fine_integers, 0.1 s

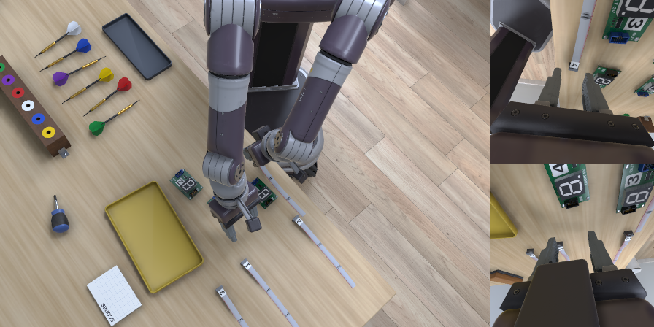R 610 -216 57, 27 18 -94, -56 83 0, 52. L 418 -162 44, -38 -21 -90, 49 -87 0, 37. Camera 881 -315 1077, -38 11 -92, 11 99 7
61003,-21573,5701,-8314,26905,1363,5161,41825,-16160,4401,28598,7472,-6634,3660

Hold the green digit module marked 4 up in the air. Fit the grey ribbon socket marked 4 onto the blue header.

59417,-22110,5411,-8989,27770,981,5161,41855,-16129,4294,28621,7429,-6630,3660
